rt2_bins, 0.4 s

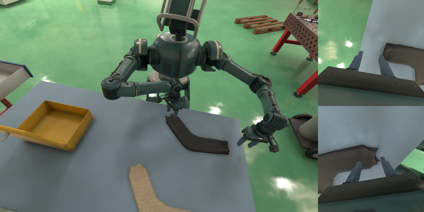R 313 -34 46, 7 3 -100, -89 -45 -7, 55. L 540 308 73, -1 -8 -100, -18 -98 8, 47. Base. Camera 843 -186 735, -65 9 -76, 7 100 6

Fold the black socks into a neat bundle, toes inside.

0 125 126 108 128 128 130 127 128 128 128 128 128 128 147 128 128 128
